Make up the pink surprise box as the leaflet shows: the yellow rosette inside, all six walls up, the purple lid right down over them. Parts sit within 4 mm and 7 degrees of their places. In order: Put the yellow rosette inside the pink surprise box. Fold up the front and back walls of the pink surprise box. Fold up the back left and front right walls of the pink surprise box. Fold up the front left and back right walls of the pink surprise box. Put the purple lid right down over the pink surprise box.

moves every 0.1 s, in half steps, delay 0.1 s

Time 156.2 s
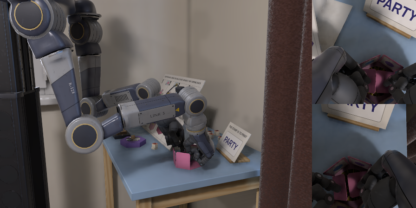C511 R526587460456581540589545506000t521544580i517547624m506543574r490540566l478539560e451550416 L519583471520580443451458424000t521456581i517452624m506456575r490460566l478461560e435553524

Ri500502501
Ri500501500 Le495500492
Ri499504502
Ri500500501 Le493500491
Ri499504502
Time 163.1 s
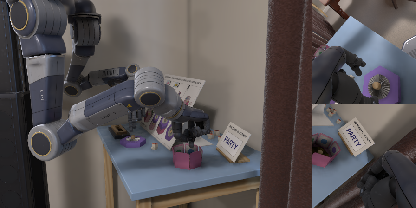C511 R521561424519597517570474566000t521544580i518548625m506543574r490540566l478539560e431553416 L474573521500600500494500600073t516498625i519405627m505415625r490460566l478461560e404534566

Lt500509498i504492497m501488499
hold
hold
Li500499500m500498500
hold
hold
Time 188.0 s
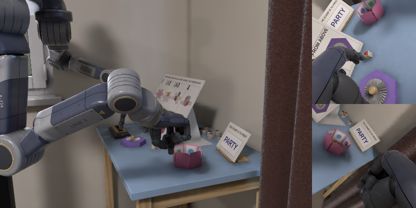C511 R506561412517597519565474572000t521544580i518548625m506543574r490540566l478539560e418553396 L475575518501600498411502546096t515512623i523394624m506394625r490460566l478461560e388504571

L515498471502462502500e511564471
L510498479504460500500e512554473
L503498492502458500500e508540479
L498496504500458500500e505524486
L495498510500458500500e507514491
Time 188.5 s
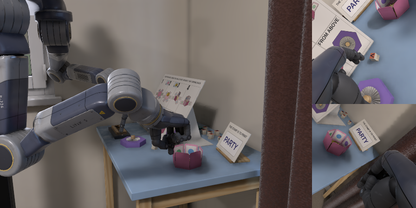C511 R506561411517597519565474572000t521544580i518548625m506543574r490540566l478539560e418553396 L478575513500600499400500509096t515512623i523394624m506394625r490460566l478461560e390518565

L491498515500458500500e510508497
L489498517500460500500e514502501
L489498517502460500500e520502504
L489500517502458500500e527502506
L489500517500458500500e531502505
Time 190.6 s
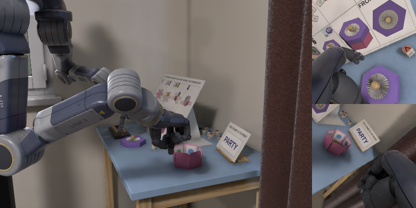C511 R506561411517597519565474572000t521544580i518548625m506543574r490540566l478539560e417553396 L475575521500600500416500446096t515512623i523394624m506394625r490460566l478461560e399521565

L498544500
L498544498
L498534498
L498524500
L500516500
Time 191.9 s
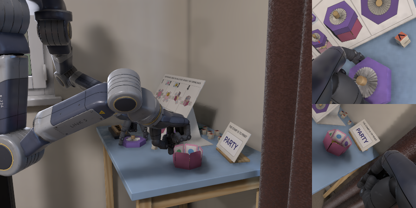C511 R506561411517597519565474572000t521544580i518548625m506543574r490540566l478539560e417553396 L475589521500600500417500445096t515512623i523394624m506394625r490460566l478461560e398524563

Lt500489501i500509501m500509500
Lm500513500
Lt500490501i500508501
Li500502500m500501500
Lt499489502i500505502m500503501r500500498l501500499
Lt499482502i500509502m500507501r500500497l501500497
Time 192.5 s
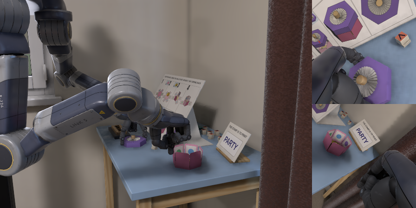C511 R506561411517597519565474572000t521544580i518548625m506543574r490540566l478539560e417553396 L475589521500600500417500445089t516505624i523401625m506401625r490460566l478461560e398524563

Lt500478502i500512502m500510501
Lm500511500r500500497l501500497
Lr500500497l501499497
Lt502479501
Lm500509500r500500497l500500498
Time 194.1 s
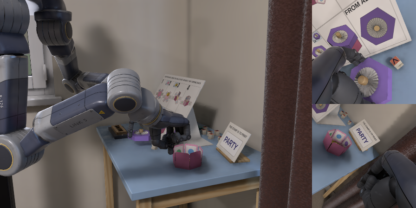C511 R506561412517597519565475572000t521544580i518548625m506543574r490540566l478539560e418553396 L485578513498600499418498442087t516504624i524401625m506401625r490459556l478459551e411532556

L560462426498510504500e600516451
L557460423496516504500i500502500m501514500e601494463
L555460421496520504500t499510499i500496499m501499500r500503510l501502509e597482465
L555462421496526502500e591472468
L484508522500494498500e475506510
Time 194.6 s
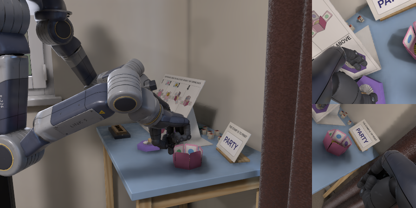C511 R506561411517597519565474572000t521544580i518548625m506543574r490540566l478539560e417553396 L502568493491600498413491452061t516486625i524410626m506411625r490458558l479459552e438535542

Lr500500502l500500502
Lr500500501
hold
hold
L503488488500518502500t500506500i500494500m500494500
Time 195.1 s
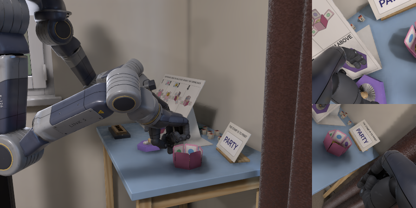C511 R506561412517597519565474572000t521544580i518548625m506543574r490540566l478539560e417553396 L500569496492600498414492449078t515500624i523407626m507407625r490460566l479461559e435536544

R498498500 L504474478500536502500t500513499i500488499m500487500
L502474478498546502500
L500482480498552502500i500494499
L501488484500554500500e497474532
L499492490500554500500e493472537
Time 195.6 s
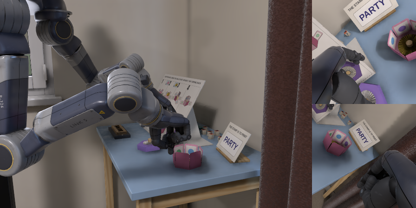C511 R506561411517597519565474572000t521544580i518548625m506543574r490540566l478539560e417553396 L501564491490599501402490480096t515512623i524395624m507394625r490460566l479461559e437532548

L495494494498554500500e485474535
L494496499498554498500
L492498505498554498500
L491498509498554498500
L489500513498554498500
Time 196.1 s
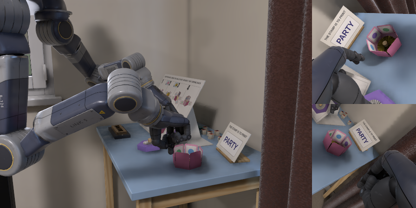C511 R506561411517597519565474572000t521544580i518548625m506543574r490540566l478539560e417553396 L500563490492600505406491532096t515512623i523396625m507394625r490460566l479461559e433525557

L487504517498554498500
L488506523496554498500
L486506527496554498500
L485508529496554498500
L483514532496556498500
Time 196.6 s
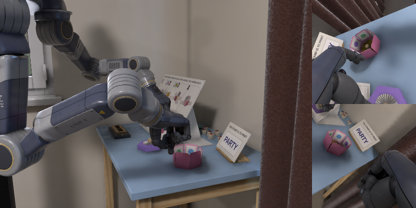C511 R506561412517597519565474572000t521544580i518548625m506543574r490540566l478539560e417553396 L498564495496600506434493575096t515512623i523396625m507394625r490460566l479461559e427517566

L483520538494556499500
L483524540494552499500e494496505
L487528531494540499500
L490530521496528498500
L493518509498516500500
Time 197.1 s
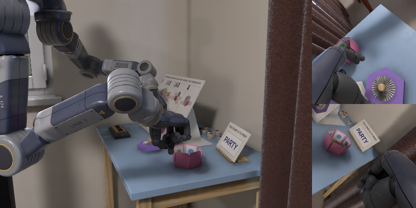C511 R506561412517597519565474572000t521544580i518548625m506543574r490540566l478539560e418553396 L494570505500600501475499597096t515512623i523396625m507394625r490460566l479461559e424515567

L496506500
hold
hold
hold
L498498500
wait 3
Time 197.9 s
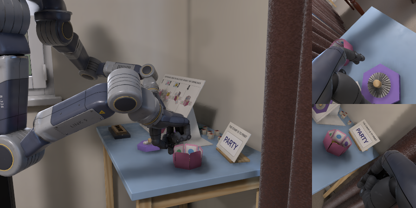C511 R506561412517597519565474572000t521544580i518548625m506543574r490540566l478539560e418553396 L494573506499600500482500598096t515512623i523396625m507394625r490460566l479461559e424516567

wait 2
L498518496
L497538494500504498500
L497548494
L495550494500502500500e505514488
L498542496e505510491
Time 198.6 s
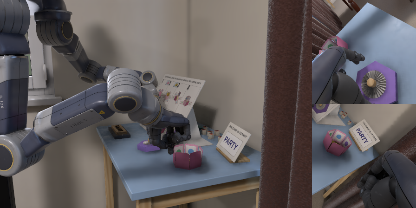C511 R506561412517597519565474572000t521544580i518548625m506543574r490540566l478539560e418553396 L493582506500600500484500599096t515512623i523396625m507394625r490460566l479461559e424520565

L498530498502502500500
L498520500
L498514500
L498508498
hold
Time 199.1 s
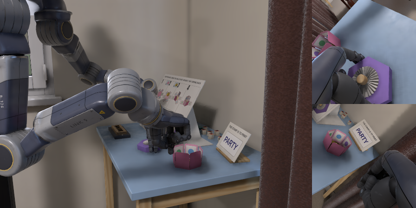C511 R506561412517597519565474572000t521544580i518548625m506543574r490540566l478539560e417553396 L493589505500600501485499599096t515512623i523396625m507394625r490460566l479461559e425522563

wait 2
Li500498499
hold
Lt499495502i501500500m500503500
Lm500512500
Lt500499500m500512500
Lt501496501i499503501m500500501
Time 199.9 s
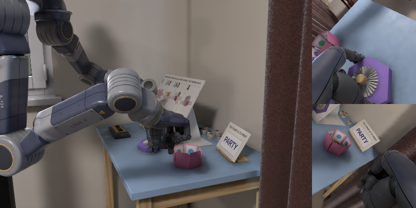C511 R506561412517597519565474572000t521544580i518548625m506543574r490540566l478539560e417553396 L493589505500600501485499599096t514512623i524396625m507398625r490460566l479461559e425522563

Lt501489503i499507502m500498501r500500498l500500498
Lt500482504i499509502m500502501r500500497
Ll501500497
Lt501483503i499512502m500508500r500500497
Lm500509500r500500497l501499498
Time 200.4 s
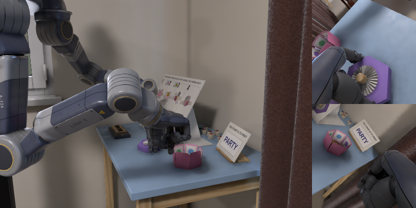C511 R506561412517597519565474572000t521544580i518548625m506543574r490540566l478539560e418553396 L493589505500600501485499599092t515507625i524399626m507400626r490460563l479461557e425522563

Ll500500498
L498496500r500500497l500500498
L498490500
L500476498r500499497l500499498
L503460494500498500500
L514442479500494502500
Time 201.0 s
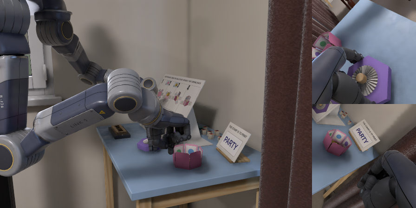C511 R506561412517597519565474572000t521544580i518548625m506543574r490540566l478539560e418553396 L493586505500600501485499599091t515507625i523400626m507401626r490460559l479460554e425521563

L527432461500490504500t500484503r500499498l500499498
L541438442503484506500e564470496
L552450431503480508500e581470485
L559464424503478508500i500509502r499498499e586476470
L563474424503476508500e585482458
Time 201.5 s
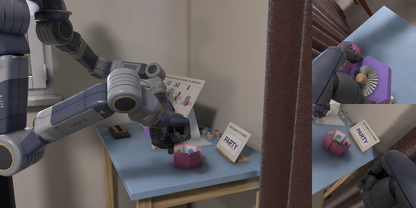C511 R506561412517597519565474572000t521544580i518548625m506543574r490540566l478539560e417553396 L502571493495600502473497596092t515508624i523400626m507401626r490459556l478459551e438514562

L565484424501476508500e582484450
L565490424501476506500e579484443
L566498428501478506500e571486437
L563508436501478506500e560492434
L544518454500484504500e540500448
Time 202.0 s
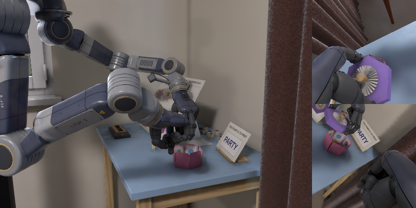C511 R506561411517597519565474572000t521544580i518548625m506543574r490540566l478539560e417553396 L520567472486599502454492588092t515507624i524400626m507401626r490457556l478459551e460509548

L526522474500490502500e521504466
L511516491
hold
hold
Lt500485503m499508500
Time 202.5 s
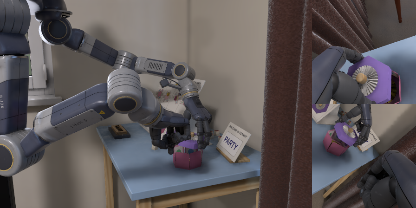C511 R506561411517597519565474572000t521544580i518548625m506543574r490540566l478539560e417553396 L527571465483599501446490584092t515507624i524400626m507401626r490457556l478459551e466510539

L498500500498500500500
L498502502492498505500
L501506506487496509500
L501512506489496507500
L498516502
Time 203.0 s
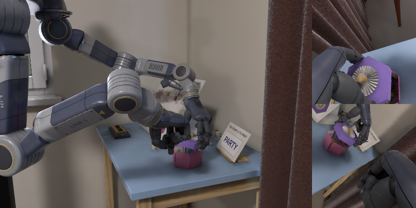C511 R506561411517597519565474572000t521544580i518548625m506543574r490540566l478539560e417553396 L527572465480598495445493583092t515508624i524400626m506401626r490457556l478459551e465512539

L498516500
L498512498
L496506498
L492502499
L488498501
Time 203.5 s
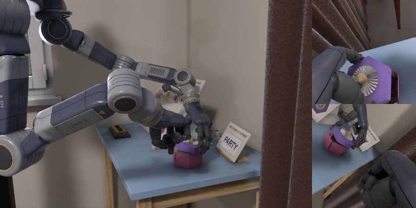C511 R506561411517597519565474572000t521544580i518548625m506543574r490540566l478539560e417553396 L527576466479597493445494583092t515508624i524400626m506401626r490457556l478459551e464514538

L484496499
L482496500
L484498499
L486500499502500496500
L486502499501500492500
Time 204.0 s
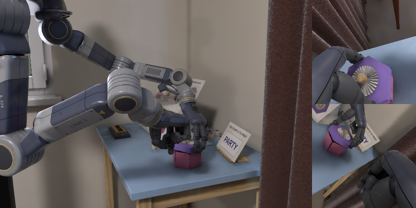C511 R506561411517597519565474572000t521544580i518548625m506543574r490540566l478539560e417553396 L524575465479597493445494583092t515508624i524400626m506401626r490457556l478459551e462515540

L486504499501500488500e487502515
L486504499501500486500
L486504499501500486500
L488506499501500486500
hold
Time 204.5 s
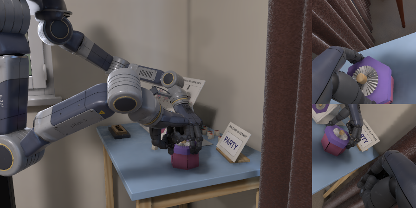C511 R506561411517597519565474572000t521544580i518548625m506543574r490540566l478539560e417553396 L521577465490599494444500583092t515508624i524400626m506401626r490457556l478459551e458516545

L498502500
L500502500
hold
hold
hold
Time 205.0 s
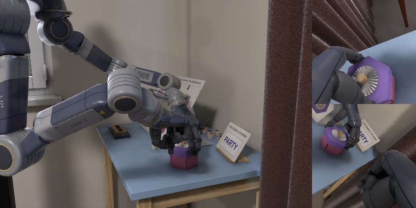C511 R506561411517597519565474572000t521544580i518548625m506543574r490540566l478539560e417553396 L520578465493600494444501583092t515508624i524400626m506401626r490457556l478459551e457517546

L502504500t500485503i498509502m501508501
L504510500
L502512500500500498500
L498510500
L496508500
L498506500
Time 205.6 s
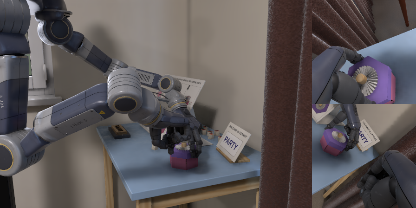C511 R506561411517597519565474572000t521544580i518548625m506543574r490540566l478539560e417553396 L521580465494600494444502583092t515508624i523400626m507402627r490457556l478459551e456519545

hold
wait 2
Lt500493502i500505501m500504500
L498502500t500499500i500500501m500499500
Lt500501500i500498500m500498500
L498496500t500501499i500497499m500497500
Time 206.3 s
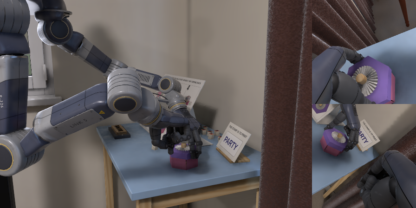C511 R506561411517597519565474572000t521544580i518548625m506543574r490540566l478539560e417553396 L521581465494600493444502583095t515511623i523399626m507401626r490457556l478459551e456519544

L498478500t500501499i500498499m500497500
L496454502t500502499
L491432509t500502500i500498500m500497500r500500503l500500502e508466521
L485418517i500498500m500497499r500501504l500501503e503460530
L477418530m500497499r500502507l501503504e489464537
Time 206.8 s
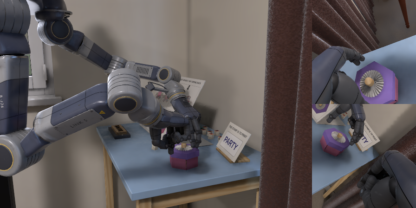C511 R506561411517597519565474572000t521544580i518548625m506543574r490540566l478539560e417553396 L520569467494600494444502583096t515513623i523395625m507397627r490457557l478459552e457515547

L470428541i500499500l501502505
L473444539r500499504l500500503
L478462528r500500502l500500503
L487480513r500500502
Li501499500m499499500
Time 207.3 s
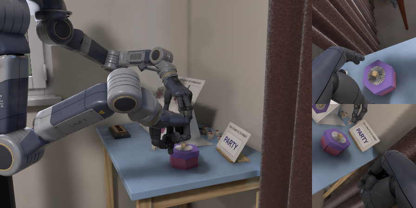C511 R506561412517597519565474572000t521544580i518548625m506543574r490540566l478539560e417553396 L514554476494600494444502583096t515512623i523395625m507394626r490459564l478461558e451508557

Ll501500501
Lr500501501
hold
hold
hold
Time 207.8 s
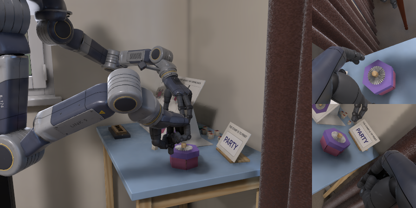C511 R506561411517597519565474572000t521544580i518548625m506543574r490540566l478539560e417553396 L514554476494600494444502583096t515512623i524394624m506394626r490460566l479461559e451508558

hold
hold
hold
L498498500
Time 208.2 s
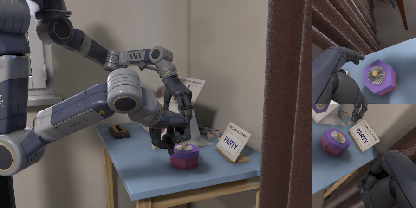C511 R506561411517597519565474572000t521544580i518548625m506543574r490540566l478539560e417553396 L514554476494600494444502583096t515512623i524394624m506394626r490460566l479461559e451508558

done
